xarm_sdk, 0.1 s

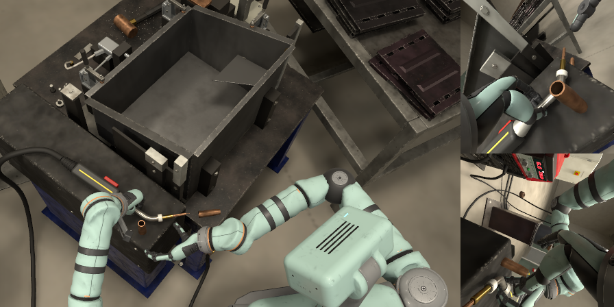R 363 298 855, 64 57 -52, -66 75 1, 81, tips 13 -11 103, 18 89 104, 3 90 105. L 473 364 801, 0 0 -100, -74 67 0, 8, tips 12 -28 104, 17 -49 105, 2 -49 105. Camera 36 332 1982, 44 -19 -88, -16 -98 14
right.set_servo_cartesian([363.2, 298.4, 854.9, 178.5, 58.9, -139.7])
right.set_gripper_position(850)
right.move_thumb(12.5, -10.7, 102.9)
right.move_index(17.7, 89.0, 104.3)
right.move_middle(3.3, 89.6, 105.3)
left.set_servo_cartesian([473.4, 364.2, 801.1, 180.0, -0.2, -132.1])
left.set_gripper_position(86)
left.move_thumb(12.1, -28.1, 103.6)
left.move_index(16.7, -48.6, 105.2)
left.move_middle(1.9, -49.2, 104.8)

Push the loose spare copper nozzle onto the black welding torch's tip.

right.set_servo_cartesian([361.7, 299.5, 855.6, 180.2, 59.6, -136.8])
right.move_thumb(13.0, -9.9, 103.2)
right.move_index(17.8, 89.1, 104.4)
right.move_middle(3.4, 89.5, 105.3)
left.set_servo_cartesian([473.4, 364.4, 801.2, 180.0, -0.2, -132.1])
left.set_gripper_position(0)
left.move_thumb(16.6, -63.2, 82.9)
left.move_index(16.6, -21.7, 90.3)
left.move_middle(4.2, -34.3, 96.9)
